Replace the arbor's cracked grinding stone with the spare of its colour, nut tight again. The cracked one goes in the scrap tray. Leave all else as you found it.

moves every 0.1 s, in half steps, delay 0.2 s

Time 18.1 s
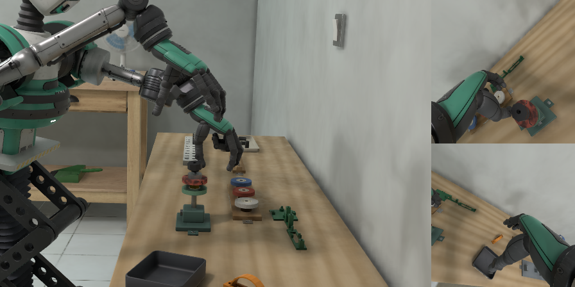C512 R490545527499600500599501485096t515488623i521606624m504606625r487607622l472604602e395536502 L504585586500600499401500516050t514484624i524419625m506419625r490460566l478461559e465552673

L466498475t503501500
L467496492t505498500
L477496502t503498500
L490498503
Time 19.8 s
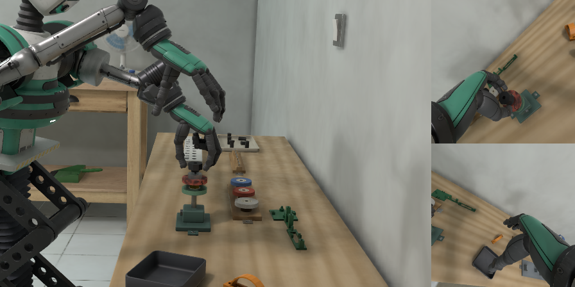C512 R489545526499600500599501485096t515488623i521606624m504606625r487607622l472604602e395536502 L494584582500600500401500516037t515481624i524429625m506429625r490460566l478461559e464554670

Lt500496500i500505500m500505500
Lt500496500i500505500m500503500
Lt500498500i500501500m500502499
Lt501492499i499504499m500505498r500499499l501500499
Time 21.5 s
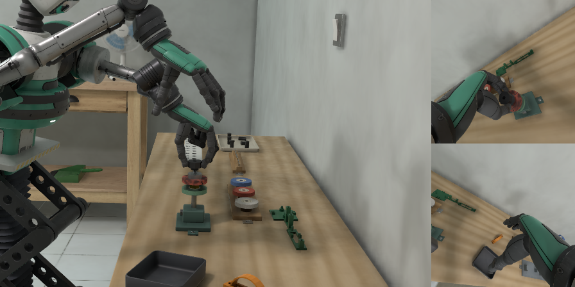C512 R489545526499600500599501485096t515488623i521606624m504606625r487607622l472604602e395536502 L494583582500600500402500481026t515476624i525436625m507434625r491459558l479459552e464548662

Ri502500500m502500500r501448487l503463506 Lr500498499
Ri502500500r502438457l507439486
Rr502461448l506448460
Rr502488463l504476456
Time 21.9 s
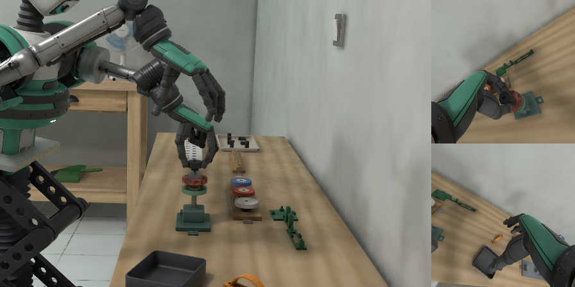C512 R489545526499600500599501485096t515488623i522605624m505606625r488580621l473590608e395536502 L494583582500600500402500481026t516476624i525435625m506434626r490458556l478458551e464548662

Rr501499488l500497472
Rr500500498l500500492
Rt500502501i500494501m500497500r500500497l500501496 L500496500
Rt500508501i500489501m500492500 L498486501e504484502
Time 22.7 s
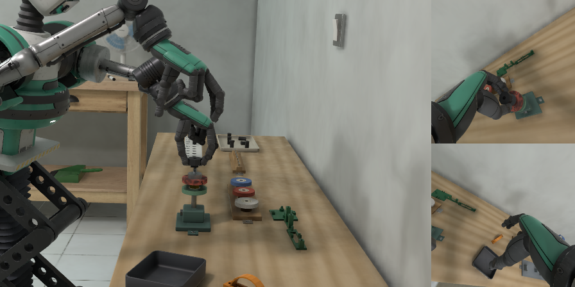C512 R489545526499600500599501485086t515496624i523594625m506598625r490540566l478539560e395536502 L494581583500600500402500481026t516476624i525436625m506435626r490457556l478458551e465545663

R501500504t500511500i500488500m501488500 L513486588500508500500e512480593
R502508519t500511500i500495500m501488500 L516492598500508500500e504496602
R503518538500502500500t500510500i500495500m500493500 L516494601501508502500e496502605
R504526555t500503500m500495500 L516492601501508502500e488500604
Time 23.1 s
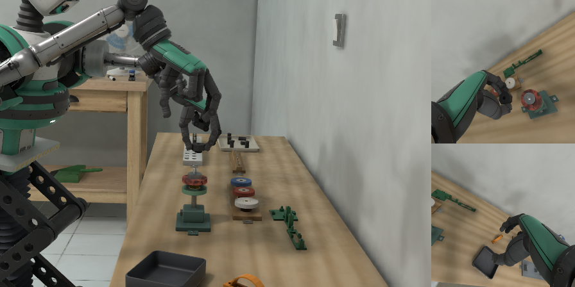C512 R489545526499600500599501485055t515511625i524578625m506582625r490540566l478539559e395537502 L497575596501600500401501486026t516476624i525436625m506435626r490457556l478458551e468536678

R506534568500504500500t500503500m500496500 L517494602501510502500e480500603
R507542580t500503500i500498500m500498500 L517492602500510500500e471500604
R508546587500504500500t501515497i499492499m500493498r500501498l500500498 L517494602500508500500e464500599
R507548590500504500500t500502500i500499500m500498500r500501500l501500500 L516494601500508500500e456500595
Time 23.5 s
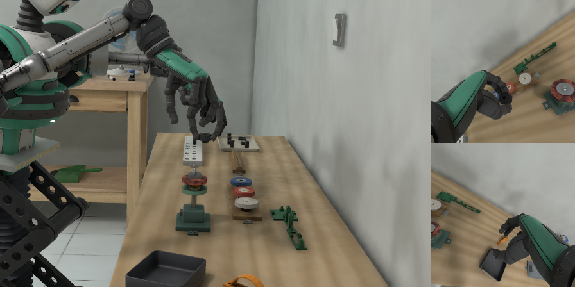C512 R490551537500600500599501483040t515518625i524573625m507574625r490540566l478539559e399538504 L500574618500600500400500492026t516476624i525436625m506435626r490457556l478458551e466536701

R508546591500504500500i500502500m500501500 L516494601501508502500e450506590
R507546592500504500500m500503501r500500501l500500501 L516492601503510500500
R507548592500506500500 L516494601502510499500t501482495
R507546590 L516494601500508500500
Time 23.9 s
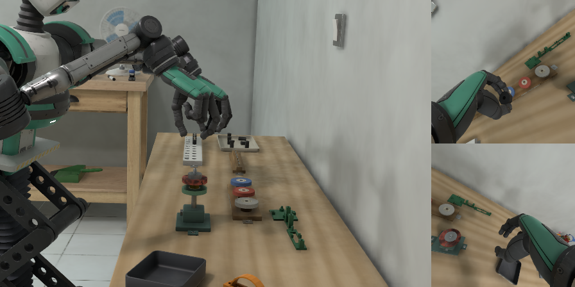C512 R492561556499600500598501480032t515524624i523570625m507571625r490541566l479539559e408543508 L504572640500600500400500499026t516476624i525436625m506435626r490457556l478458551e457537722

R508546584500504500500 L516494601501508502500
R505546566 L517492600501508502500
R503548548500502500500 L517492600500508500500
R502540526 L516494598500508500500
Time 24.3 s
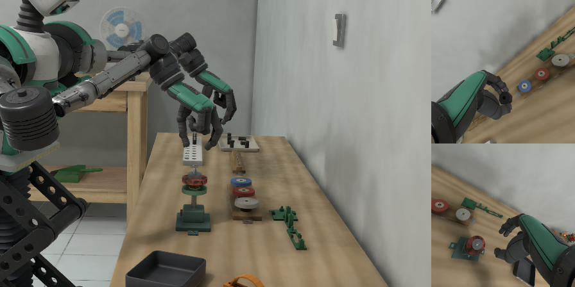C512 R494571575499600500597501477036t515522625i523572625m507572625r490541566l478539559e420549516 L507571662500600500400500506026t515476624i525436625m506435626r490457556l478458551e443537738

R501532512 L515494594500508500500
R500518503 L513494580500508500500
L510494567500506500500
R500500500 L508496551500504500500
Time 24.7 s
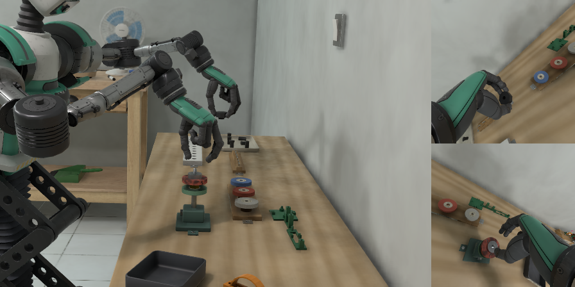C512 R495580582499600500597501476036t515522625i523572625m507572625r490541566l478539559e423552519 L511570683500600500401500512026t515476624i525436625m506435626r490457556l478458551e429535748

R500500500 L506498538500504500500
L502498519
L501498504
hold
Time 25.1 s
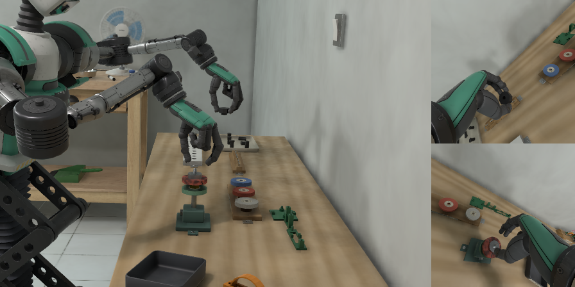C512 R495581582499600500597501476036t515522625i523572625m507572625r490541566l478539559e423553519 L513569695500600500401500516026t515476624i525436625m506435626r490457556l478458551e423534751

hold
R493510500
R486522501
R487532500
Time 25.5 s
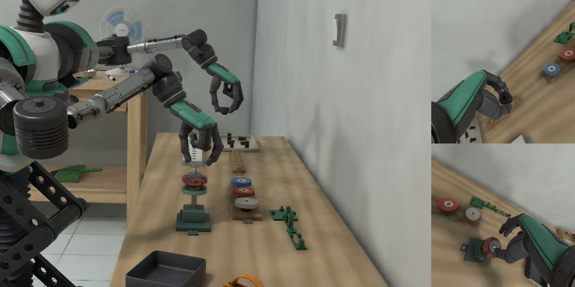C512 R495581582499600500597501476036t515522625i523572625m507572625r490541566l478539559e423553519 L513569696500600500401500516026t515476624i525436625m506435626r490457556l478458551e422534751

R494534499
R497528500
R497520500
R500510500
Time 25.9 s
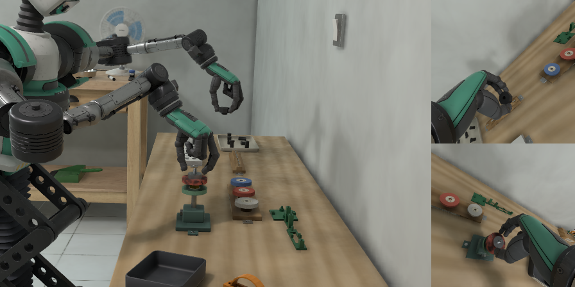C512 R492587582500600500597500476036t515522625i523572625m507572625r490541566l478539559e421555518 L513569695500600500401500516026t515476624i525436625m506435626r490457556l478458551e422534751

R500502500
hold
R500502500500500500500
Rt500504499i500498500m500498500
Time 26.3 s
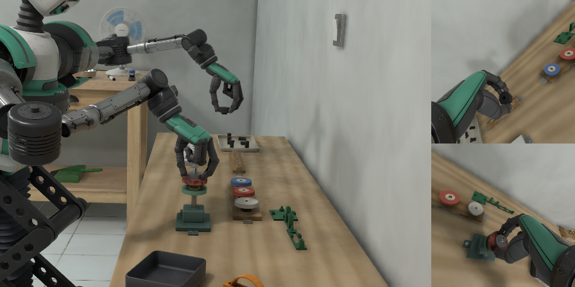C512 R492589582500600500597500476036t515521625i523572625m506572625r490541566l478539559e420556518 L513569695500600500401500516026t515476624i525436625m506435626r490457556l478458551e422534751

Rt500507500i500496500m500495500
Rt500501500
Ri500496500m500495500
Ri500496500m500495500
Ri500496500m500501500
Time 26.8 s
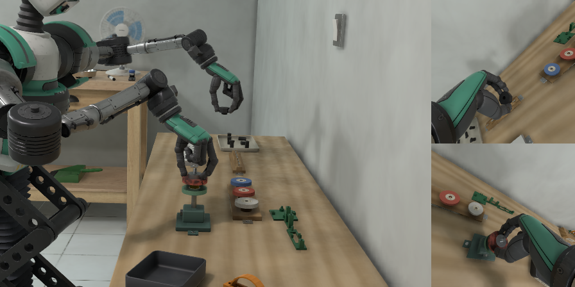C512 R492589582500600500597500476031t515523625i523569625m506568625r490541566l478539559e420556518 L513569695500600500401500516026t515476624i525436625m506435626r490457556l478458551e422534751

Ri500495500m500501500
Rt500503500i500499500m500499500
Rt501512498i499495499m500494499r500500498l500500499
Rt502522494i499491497m499489496r500500497l501500497
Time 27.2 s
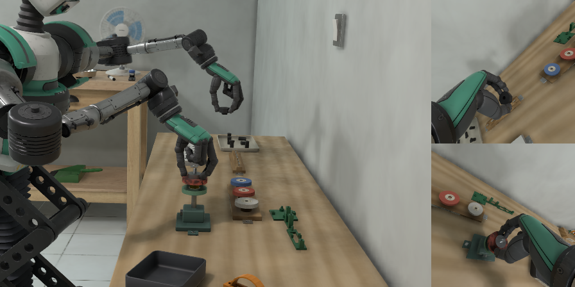C512 R492589582500600500597500476031t515521625i524567626m506567625r490541566l478539559e420556518 L513569695500600500401500516026t515476624i525436625m506435626r490457556l478458551e422534751

Rt503528491i498488496m499487495
R500496500r500500497l501501497
R500488500r500500497
R500478500l500500498
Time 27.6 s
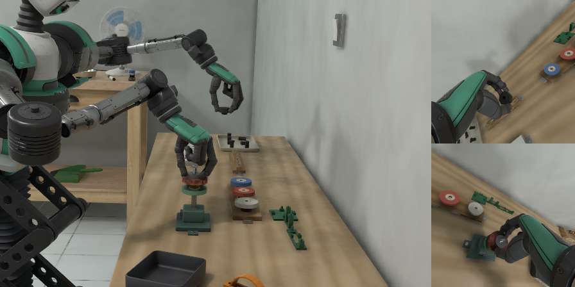C512 R492589582500600500597500476028t514523625i524565625m506565625r490541564l479539557e420556518 L513569695500600500401500516026t515476624i525436625m506435626r490457556l478458551e422534751

R498472501i498486496m500486495r500500497l500500498 L498498501
R497474500t502523493l500500498
R499472498r500500497l500501498
R498464494l500501498
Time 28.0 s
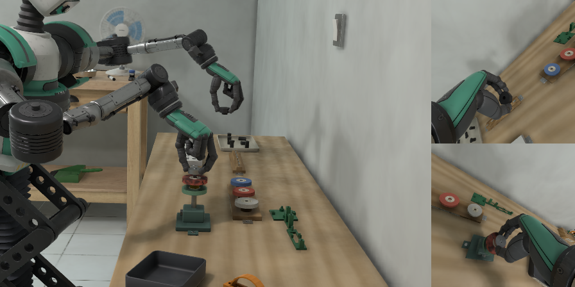C512 R492586582500600500597500476023t515527624i523565625m506565625r491540560l479540554e421554518 L513569695500600500401500516026t515476624i525436625m506435626r490457556l478458551e422534751

R498458484t502525492r499501498
R496464458
R492480433
R493506418r500501499l500501499
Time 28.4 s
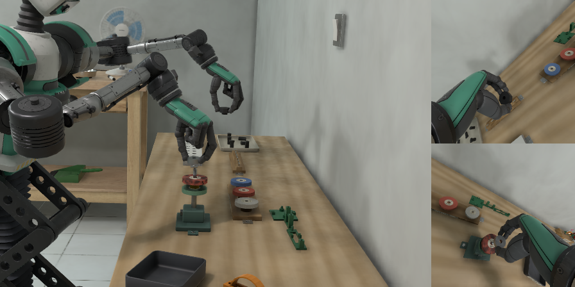C512 R492579581500600500597500476024t515526624i523564625m506564625r490541557l479541552e421552517 L513569696500600500401500516026t515476624i525436625m506435626r490457556l478458551e422534751

R494534415
R493560428 Lt500482495i497510497m501509497
R494580442
R496588451
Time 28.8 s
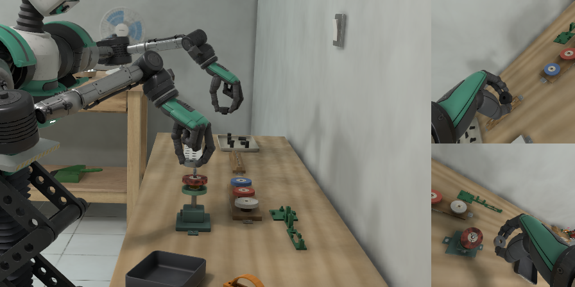C512 R491579565500600500597500476023t515526624i523564625m506564625r490542556l478542551e409549509 L513569696500600500401500516026t515476624i525436625m506435626r490457556l478458551e422534751

R495588454
R496586461 Lt502484496i499507498m499508497
R496582468t501525492r500501499 Lt502487497i499506499m499507498
R498572481
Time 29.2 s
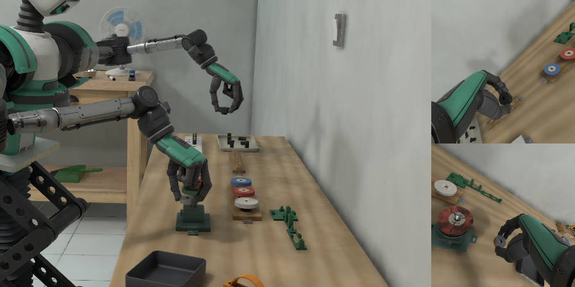C512 R490597554499600500597501476023t515526624i523564625m506564625r490542556l478542551e398551505 L513569696500600500401500516026t514476624i523436625m507434626r490457556l478458551e422534751

R500560490
R500544497 Li499507498m500507497
R498528501
R498512501
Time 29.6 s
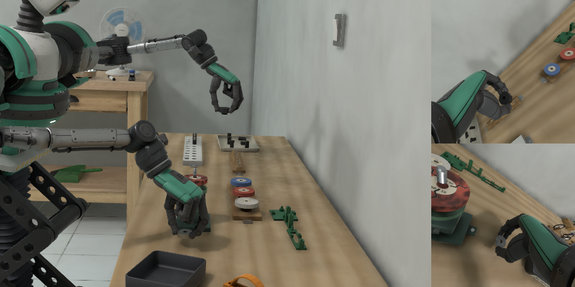C512 R489613549499600500597501476023t514526624i523564625m506564625r490543556l478542551e395554505 L513569696500600500401500516027t515476624i523435626m507434626r490457556l478458551e422534751

hold
R500500500
hold
Rt501519495i499491497m499490496
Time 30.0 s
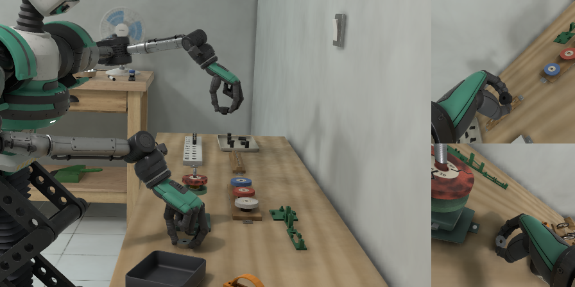C512 R489617549500600500597500476023t514526624i523564625m506564625r490543556l478542551e395555506 L513569696500600500401500516027t515477624i523435626m507434626r490457556l478458551e422534751

R500498500t500506499i500497499m500496499
R500496500t500499500i500501500m500501500
Rt500499500i500502500
R500496500t500499500i499502500m500502500
R500496500t500499500i500502500m500502500
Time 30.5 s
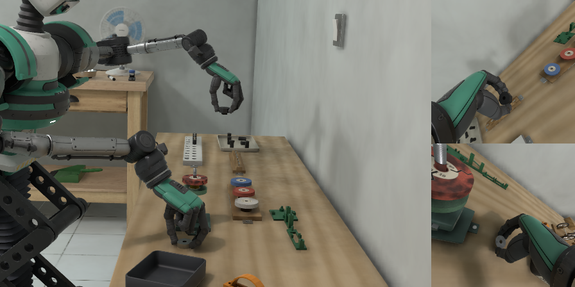C512 R489617549500600500597500476027t514524624i524565625m506565626r490543556l478542551e396555506 L513569696500600500401500516027t515477624i523435626m507434626r490457556l478458551e422534751

R500492500t501495500i500505500m500507500r500499502l500499501
R498476501t501491500i500511500m500511500l501497503
R498458501t501487500i500515500m500515500r500498506l500499504
R500440503t501485500i500517500m500516500r500499504l501498504
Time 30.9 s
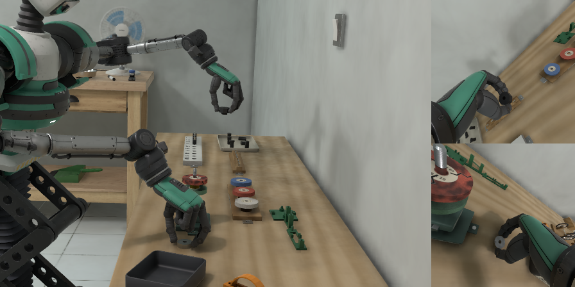C512 R489616549500600500597501476035t514520624i524570625m506571626r490542557l478541551e396555506 L513569696500600500401500516027t515477624i523435626m507434626r490457556l478458551e422534751

R500428507l500499505
R503416520t500495500r500500505
R502412536
R503412548r500499503l501500502
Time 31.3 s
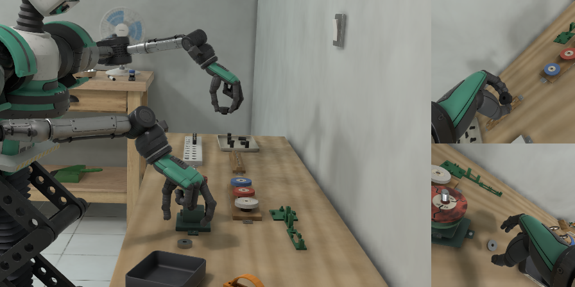C512 R489602550500600500597500476069t515505625i524588625m506588626r490541561l478539557e396551505 L513569696500600500401500516027t515477624i523435626m507434626r490457556l478458551e422534751

R504414552r500500501
R506420561
R506430568
R507456582
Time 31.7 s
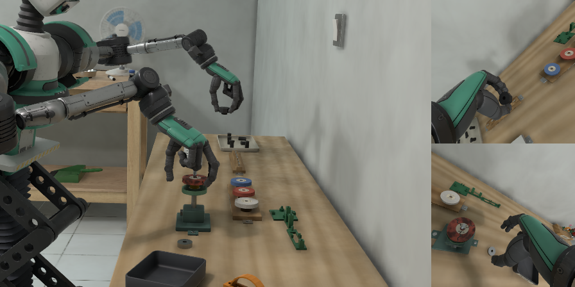C512 R490584560500600500597500476070t515504625i524589625m506589626r490540566l479539559e403550507 L513569696500600500401500516027t515477624i523435626m507434626r490457556l478458551e422534751

R508486591
R508524577
R506554551
R501564524
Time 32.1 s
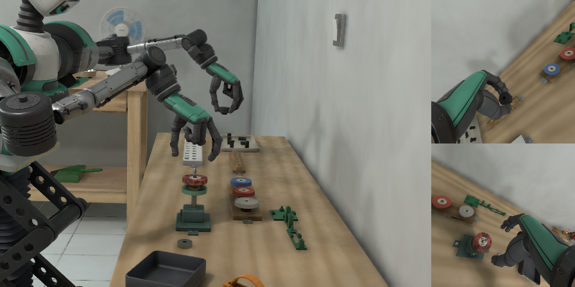C512 R492577578500600500597500476070t515504625i524589625m506589626r490540566l479539560e418551515 L513569696500600500401500516027t515477624i523435626m507434626r490457556l478458551e422534751

R500558507
R499544498
R499532498
R500514500
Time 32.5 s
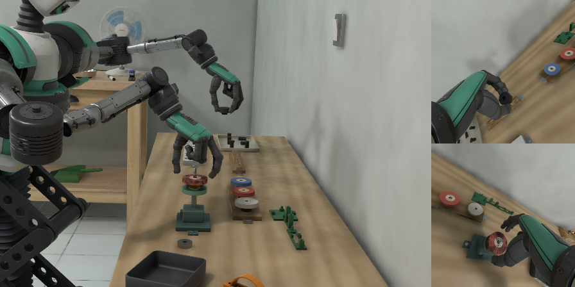C512 R493589583499600500597501476070t515504625i524589625m506589626r490540566l479539560e421556519 L513569695500600500401500516027t515477624i523435626m507434626r490457556l478458551e422534751

R500504500
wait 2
Rt500504500i500495500m500495500
hold
Rt500504500i500495500m500495500
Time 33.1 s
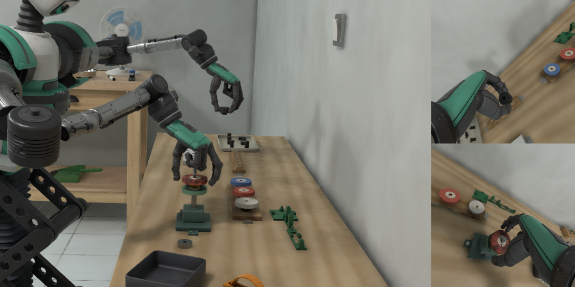C512 R493592583500600500597500476069t515505625i524589625m506589626r490540566l479539560e420557518 L513569696500600500401500516027t515477624i523435626m507434626r490457556l478458551e422534751

Rt500504500i500495500m500495500
Ri500495500m500495500
Rt500504500i500495500m500494500
Rt500504500i500495500m500499500
